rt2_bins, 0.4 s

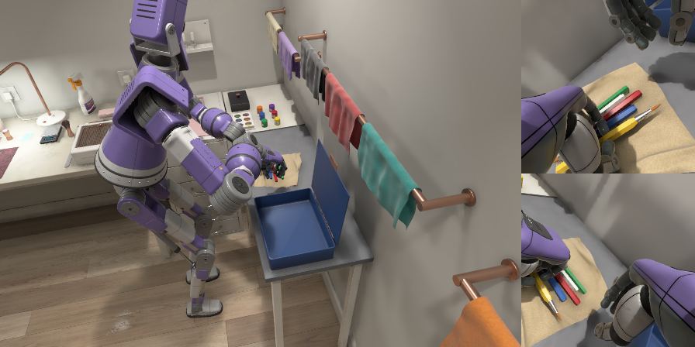R 394 -58 809, 0 0 -100, 94 35 0, 22, tips 15 28 125, 21 65 126, 4 66 125, -12 66 122. L 377 67 731, 0 0 -100, -100 8 0, 2, tips 18 -34 106, 18 -57 108, 6 -44 64, -10 -42 58. Base. Camera 232 -1137 1757, 8 75 -65, 99 -16 -6

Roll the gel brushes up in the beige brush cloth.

0 128 128 128 128 128 128 196 128 128 128 128 128 128 128 128 128 128 128 128 128 127 120 126 128 128 255 128 128 128 128 128 128 128 128 128 128 128 128 128 128 128
